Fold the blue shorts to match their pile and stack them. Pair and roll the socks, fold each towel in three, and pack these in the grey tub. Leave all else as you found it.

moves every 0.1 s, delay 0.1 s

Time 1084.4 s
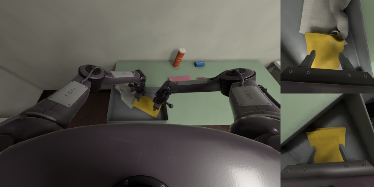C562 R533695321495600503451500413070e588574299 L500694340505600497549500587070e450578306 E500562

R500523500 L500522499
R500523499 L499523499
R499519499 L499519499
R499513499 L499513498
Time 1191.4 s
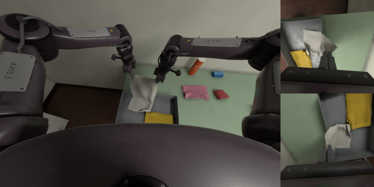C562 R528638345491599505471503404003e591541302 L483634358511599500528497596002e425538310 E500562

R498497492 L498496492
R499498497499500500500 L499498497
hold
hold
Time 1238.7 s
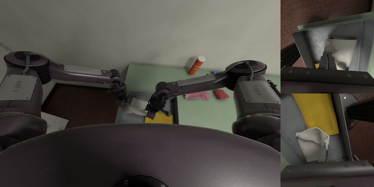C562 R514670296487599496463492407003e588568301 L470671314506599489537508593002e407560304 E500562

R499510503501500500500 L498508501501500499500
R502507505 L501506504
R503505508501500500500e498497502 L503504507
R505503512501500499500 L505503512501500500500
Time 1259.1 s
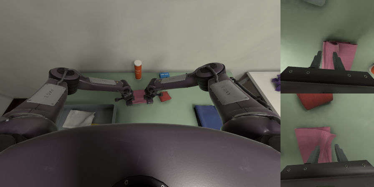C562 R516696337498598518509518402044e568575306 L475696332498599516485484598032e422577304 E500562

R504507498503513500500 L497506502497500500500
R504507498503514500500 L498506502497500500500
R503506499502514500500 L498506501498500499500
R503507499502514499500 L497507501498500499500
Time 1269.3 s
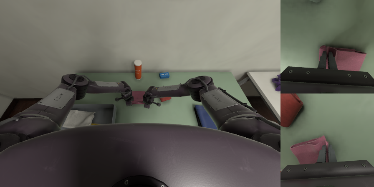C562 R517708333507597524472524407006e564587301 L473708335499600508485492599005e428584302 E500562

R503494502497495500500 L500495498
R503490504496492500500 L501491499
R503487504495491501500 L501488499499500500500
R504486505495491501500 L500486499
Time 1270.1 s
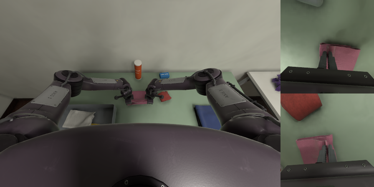C562 R520699338500599511495511401006e568578305 L473699334499600506485494599004e424579303 E500562

R503487507495492501500 L500488502498500498500
R503487507496492501500 L500487503498500498500
R503487508496492502500 L499487503498500498500
R504488508496492502500 L500488503498500498500
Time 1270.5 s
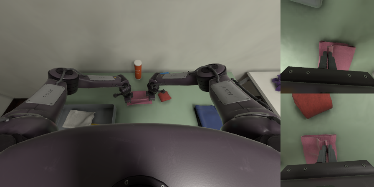C562 R521693341497600504507504400006e569574306 L473693335502600504485497599003e421576304 E500562

R503488508496493501500 L500488504498500498500
R503490506497495501500 L500490503498500498500
R502493504498497501500e494495503 L499494502
R502497501499498500500 L499497500499500499500
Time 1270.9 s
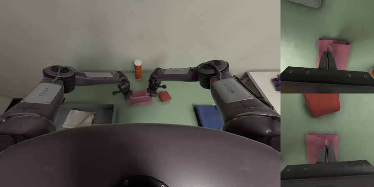C562 R522689344495600499514500401006e568571307 L473690337505600501485500599003e420574304 E500562

hold
hold
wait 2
R501499499
R501496500 L499496501
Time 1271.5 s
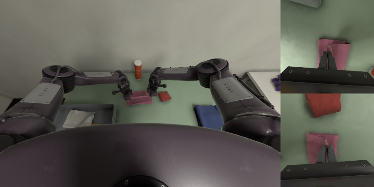C562 R522689345495600499515500401006e568570308 L473689337506600501485500599003e419574304 E500562

R500490503500500500500 L498490503e502493503
R500483505 L498483505e500489504
R500477506500500501500 L498477506e497488503
R500474506 L499474505500500500500e496486503
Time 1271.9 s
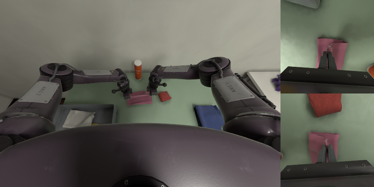C562 R522684346495600499515500401006e570566308 L473684339506600501485500599003e418570305 E500562

R501472505500500501500 L499473504
R501473503 L499473503500500500500
R501473502 L500473502500500499500
R501474501500500501500 L499474500
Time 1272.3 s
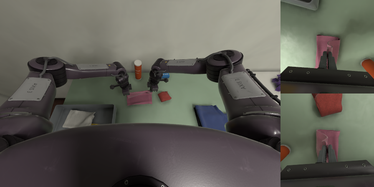C562 R521673349493600499515500401006e573560309 L473673342507600501485500599003e414564305 E500562

R500474500 L499475500
R501474499499500501500 L500475499500500500500
R502474499 L500475498500500499500
R501475497500500501500e505485500 L500475496
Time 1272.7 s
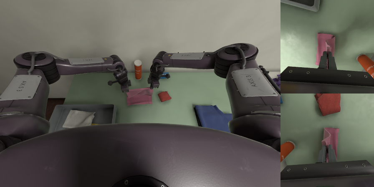C562 R521662349491600498515500401006e577554308 L473662342508600502485500599003e411559305 E500562

R501475494 L500475493500500499500
R502475490500500501500 L501475491
R503474488 L502475488e494488498
R504475486 L503476486500500499500e494488498
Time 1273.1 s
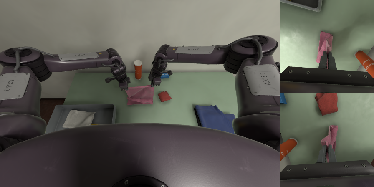C562 R522651347490599499515500401006e583548307 L473651339509600502485499599003e407554304 E500562

R504476485500500501500 L503476485e493489497
R504476484499500501500 L502476484500500499500e492490496
R503475484499500501500 L502476484
R503476484 L502477484499500499500
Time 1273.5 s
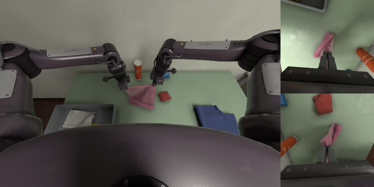C562 R523640341488599498515500401006e589542304 L474640334511599503485499599003e402549302 E500562

R503477485500500501500 L502477485
R503477485 L502478484e496487498
R503478484 L502478484500500499500e497481497
R503480485499500501500 L502481485e497482497
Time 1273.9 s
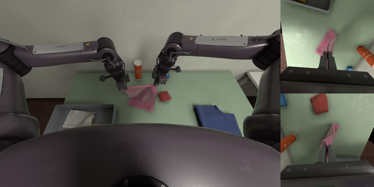C562 R524631335487599499515500401006e594538300 L475631328512599502485499599003e400543300 E500562

R502485488 L501486488e498487498
R502491493 L501492492e502491500
R501496497
L500499499
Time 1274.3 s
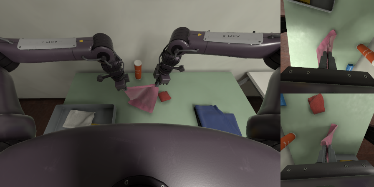C562 R524625332486599498514500401006e597537299 L476625324513599503485499599003e399539300 E500562

hold
hold
hold
hold
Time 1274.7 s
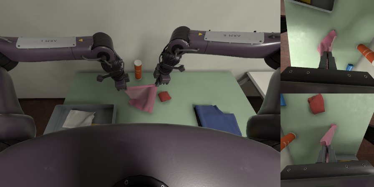C562 R524625331486599498514500401006e597537298 L476625324513599502485500599003e399539299 E500562

hold
hold
hold
hold
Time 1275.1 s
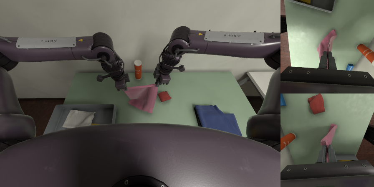C562 R524625331486599498514500401006e597537299 L476625324513599502485500599003e399539299 E500562

hold
hold
hold
hold
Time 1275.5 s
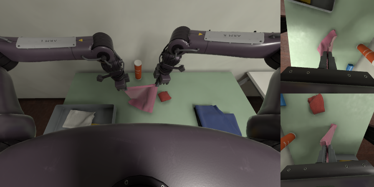C562 R524625331486599498514500401006e597537298 L476625324513599502485500599003e399539299 E500562

hold
hold
hold
hold
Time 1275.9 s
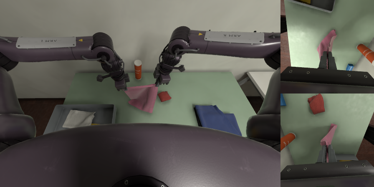C562 R524625331486599498514500401006e597537298 L476625324513599502485500599003e399539299 E500562

hold
hold
hold
hold
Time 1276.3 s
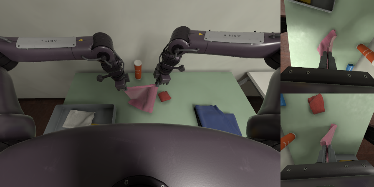C562 R524625331486599498514500401006e597537299 L476625324513599502485500599003e399539299 E500562

hold
hold
hold
hold
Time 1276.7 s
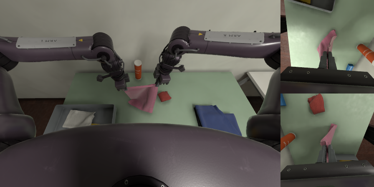C562 R524625331486599498514500401006e597537298 L476625324513599502485500599003e399539299 E500562

hold
hold
hold
hold
hold
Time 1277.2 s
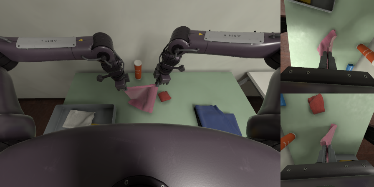C562 R524625331486599498514500401006e597537299 L476625324513599502485500599003e399539299 E500562

R500499498
R500496499 L499496500500501499500
R500492499500501501500 L499491502500502499500
R500487499500503501500 L499486505500503499500e499488498
R500484500500504501500 L499483506500504498500e501483497
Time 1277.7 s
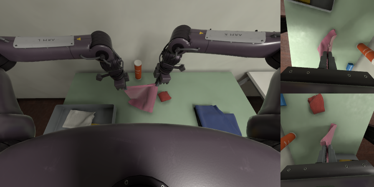C562 R524623331485599498513500401006e597536298 L476623325514599502487500599003e399536298 E500562

R500483500500504502500 L499482507500504498500e500486497
R500483500500504502500 L498482507500504498500e499491497
R500484500500504502500 L498482507500504498500e499493497
R500484500500504502500e501493497 L498482508500504498500
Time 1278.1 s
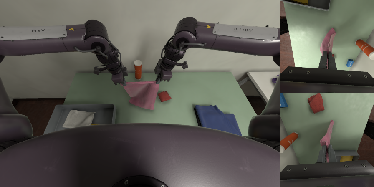C562 R524616332483598499507500400006e599534296 L475615328517598502493500600003e397531296 E500562

R500483500500504502500e501487496 L499481507500504498500
R500483500500504501500e500485496 L499482507500504498500
R500487499500503501500e500490497 L498486505500504498500
R500491499500502501500 L498490503
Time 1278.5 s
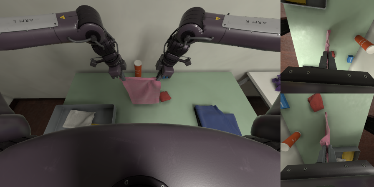C562 R524609333480598500502500400006e600528294 L475608332520598500498500600003e397529295 E500562

L499494502
hold
hold
L500500499500501500500
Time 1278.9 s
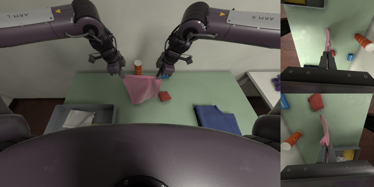C562 R524608333479598500501500400006e600528293 L475606333521598500500500600003e397528295 E500562

hold
hold
R501499498
hold
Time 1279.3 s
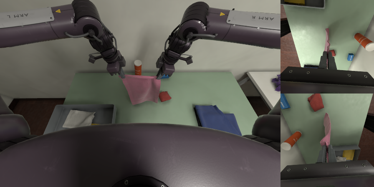C562 R524608333479598500501500400006e600528293 L475606333521598500500500600003e397528295 E500562

hold
hold
hold
hold
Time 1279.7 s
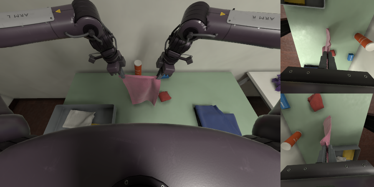C562 R524608333479598500501500400006e600528293 L475606333521598500500500600003e397528295 E500562

hold
hold
hold
hold
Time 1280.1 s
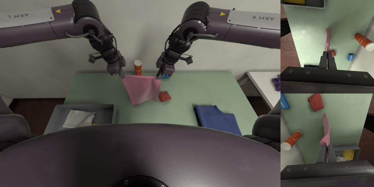C562 R524608333479598500501500400006e600528293 L475606333521598500500500600003e397528295 E500562

hold
hold
hold
hold
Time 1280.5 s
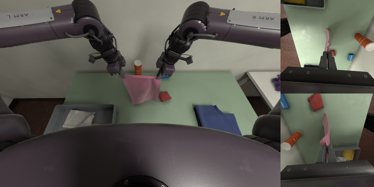C562 R524608333479598500501500400006e600528293 L475606333521598500500500600003e397528295 E500562

hold
hold
hold
hold
